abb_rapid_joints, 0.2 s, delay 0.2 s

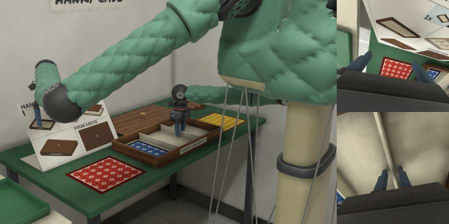R joints 5 30 -32 107 28 -93 40, 564 -217 29, 0 0 -100, -7 -100 0, 30. L joints 43 43 -50 88 57 -92 33, 814 344 207, 0 0 -100, 0 -100 0, 110. Torso joints 945. Base. Camera -465 1204 726, 58 -75 -32, -79 -61 -1
T_ROB_R: MoveAbsJ [4.7,30.3,-32.0,107.0,28.1,-93.2,39.7], vmax, fine, tool0;
T_ROB_R: g_MoveTo 29.8;
T_ROB_L: MoveAbsJ [42.7,42.8,-50.3,88.4,57.1,-91.7,33.0], vmax, fine, tool0;
T_ROB_L: g_MoveTo 110.0;
Set_torso [945.4];
Set_base [0.0,0.0,0.0];

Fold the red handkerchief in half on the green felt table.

T_ROB_R: MoveAbsJ [6.7,30.0,-31.3,112.2,29.5,-99.8,41.8], vmax, fine, tool0;
T_ROB_L: MoveAbsJ [41.4,43.8,-50.1,90.3,57.1,-91.4,33.9], vmax, fine, tool0;
